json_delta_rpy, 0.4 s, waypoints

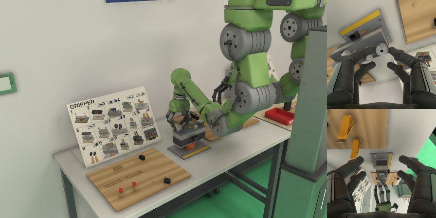R 416 -205 190, 6 45 -89, -99 13 0, 72, tips 19 -44 146, 18 44 146, -18 44 146, -18 -44 146. L 467 77 149, 17 -11 -98, 55 83 0, 27, tips 19 21 146, 18 -22 146, -18 -21 146, -18 21 146. Base. Camera -383 977 762, 67 -63 -40, -69 -72 -2

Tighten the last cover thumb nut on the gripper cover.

{"right": {"position": {"x": -0.1, "y": -0.4, "z": 0.0}, "thumb": {"thumb_x": 0.0, "thumb_y": 0.4, "thumb_z": 0.0}, "middle": {"middle_x": 0.0, "middle_y": -0.5, "middle_z": 0.0}, "ring": {"ring_x": 0.0, "ring_y": 0.5, "ring_z": 0.0}}, "left": {"position": {"x": 2.0, "y": 14.3, "z": -0.7}, "rotation": {"roll": 0.2, "pitch": 0.1, "yaw": 55.1}, "thumb": {"thumb_x": 0.0, "thumb_y": -0.5, "thumb_z": -0.1}, "index": {"index_x": 0.0, "index_y": 0.7, "index_z": -0.1}, "middle": {"middle_x": 0.0, "middle_y": 1.3, "middle_z": -0.4}, "ring": {"ring_x": 0.0, "ring_y": -0.5, "ring_z": -0.6}}, "base": {"forward": 0.3, "left": -0.3, "turn_left": 0.0}}
